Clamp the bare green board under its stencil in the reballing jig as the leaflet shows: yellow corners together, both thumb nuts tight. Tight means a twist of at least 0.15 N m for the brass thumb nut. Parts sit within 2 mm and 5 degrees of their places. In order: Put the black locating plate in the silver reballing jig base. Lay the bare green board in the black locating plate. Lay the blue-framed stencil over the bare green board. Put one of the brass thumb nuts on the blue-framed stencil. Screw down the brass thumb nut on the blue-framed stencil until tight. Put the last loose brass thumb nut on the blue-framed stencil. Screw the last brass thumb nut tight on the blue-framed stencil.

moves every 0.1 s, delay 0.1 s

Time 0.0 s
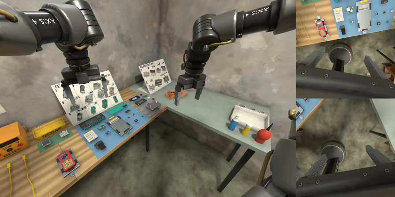C533 R542575363500600500591500541110e585489317 L439562349500600500591500541110e436504285 E476532

hold
R500498500 L500498500
R500493500e500493500 L500493500e500493500
R500486500e500486500 L500486500e499486500
R500479499e500479500 L499479499e499479500
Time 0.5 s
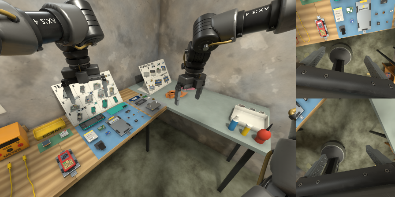C533 R542574363500600500591500541110e585490317 L439562349500600500591500541110e437504285 E476532

R500475499e500477499 L499475499e503478500
R500471499e499475498 L500471500e506476499
R500473500e499476499 L501474500e504476499
R500476500e499477500 L500476500e501477500
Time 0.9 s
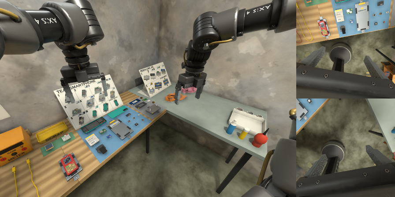C533 R543573363500600500591500541110e585489317 L439561349500600500591500541110e438504285 E476532

R499478500e500477500 L500478500e499478500
R499478500e500478500 L500478500e500478500
R500478500e500478500 L500478500e500478500
R500478500e500478500 L500477500e500478500
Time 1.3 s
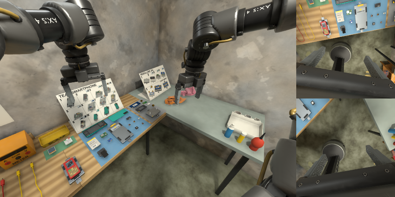C533 R542573363500600500591500541110e585489316 L439561349500600500591500541110e438504285 E476532

R500479499e500478500 L500478500e499478500
R500478499e500478500 L500478500e500478500
R500477500e500477500 L500477500e500478500
R500476500e500477500 L500477499e500477500
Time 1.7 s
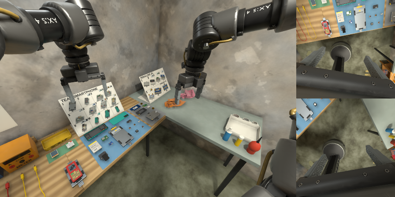C533 R542573363500600500591500541110e585489316 L439561349500600500591500541110e438504285 E476532

R500479500e500478501 L500479499e498478500
R500483500e501480503 L500483500e494479501
R500489500e501486503 L499489500e494484502
L499496500
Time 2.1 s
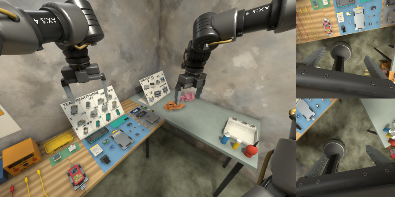C533 R542574364500600500591500541110e585489317 L439562349500600500591500541110e437504285 E476532

hold
hold
hold
hold
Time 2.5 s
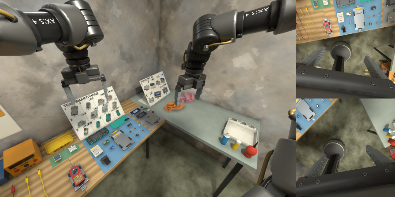C533 R543575363500600500591500541110e585489317 L439562349500600500591500541110e436503285 E476532

B500500497
B500500485
B500500467
R502500499 L503500500 B500500450
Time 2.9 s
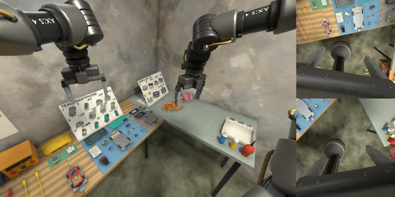C533 R543575364500600500591500541110e585489318 L439562349500600500591500541110e436503284 E476532

R505500499 B500500440
L505499500 B500500437
B500500440
B500500452
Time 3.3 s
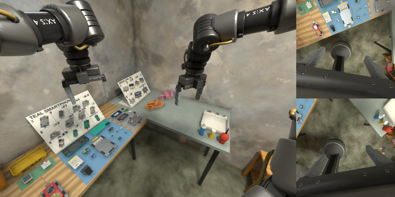C533 R543575363500600500591500541110e585489317 L439562349500600500591500541110e436504285 E476532

B500500469
R495499500 L495500499 B501500486
B506500493
B516500486
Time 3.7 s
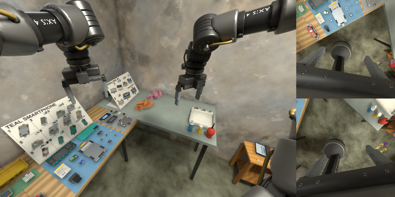C533 R542575364500600500591500541110e585489317 L439562349500600500591500541110e436504285 E476532

L498501502 B527499475
L501502505 B537499465
R502503505 B546498457
B554498450
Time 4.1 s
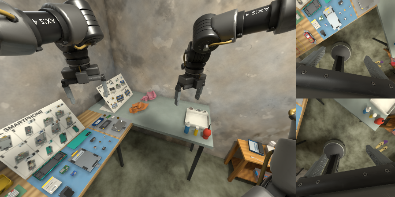C533 R543574364500600500591500541110e585489317 L439562349500600500591500541110e436504283 E476532

B561497443
R500500500 L500500500 B565496438
B567496436
B570496436
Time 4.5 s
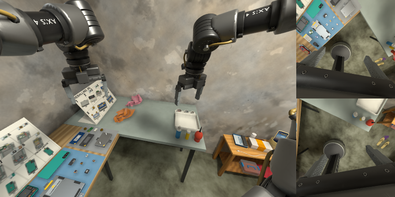C533 R543574363500600500591500541110e585489316 L439562349500600500591500541110e437504281 E476532

B568496437
R501500500 L501500501 B566496438
L501499499 B561496443
B556497448
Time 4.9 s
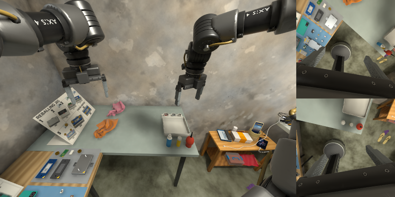C533 R543575363500600500591500541110e585489315 L439563349500600500591500541110e437504280 E476532

B548498456
R500499498 L500499498 B538498465
R499498497 B530499472
B519499484
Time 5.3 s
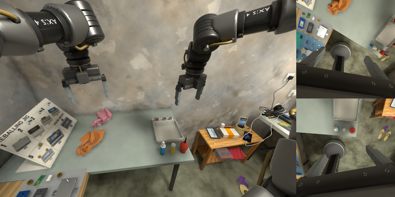C533 R543575363500600500591500541110e586489316 L439563349500600500591500541110e437504282 E476532

R499498497 L499498496 B508499493
hold
hold
hold
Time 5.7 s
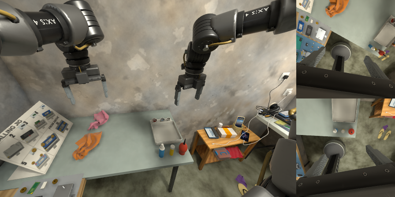C533 R542575363500600500591500541110e585489317 L439562349500600500591500541110e437504285 E476532

hold
L500501502
hold
hold
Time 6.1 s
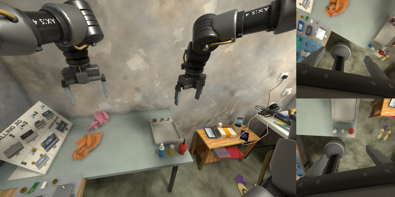C533 R542575363500600500591500541110e585489317 L439563349500600500591500541110e436503285 E476532

hold
hold
hold
B500500500 E502500
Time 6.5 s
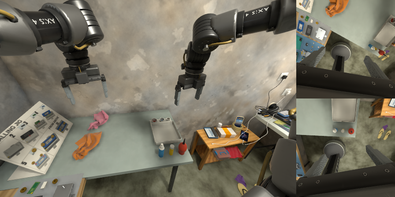C533 R542574364500600500591500541110e585489318 L439562349500600500591500541110e436504285 E476532

E515503
E541507
E574513
E606518
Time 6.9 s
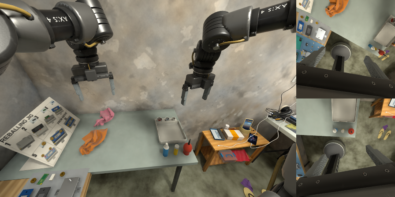C534 R554574359500600500595500533110e593488309 L450562354500600500594500533110e441503290 E481533

E631522
E646525
E651526
E644525
